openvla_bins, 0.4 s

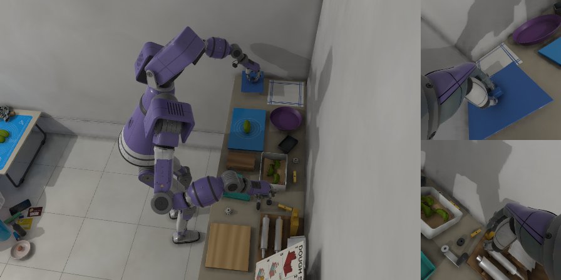R 240 245 1686, 31 58 75, 95 -24 -20, 31, tips 15 24 124, 24 70 125, 6 70 125, -10 40 66. L 254 -364 2280, 6 62 78, -99 -5 11, 12, tips 15 -33 124, 24 -60 125, 6 -59 126, -10 -41 58. Base. Camera 1631, -5 -63 -78

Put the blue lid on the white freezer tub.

128 128 128 128 128 128 84 128 128 128 128 128 128 128 128 128 128 128 128 131 146 71 128 128 128 0 128 128 128 128 128 128 128 128 128 128 127 127 128 128 128
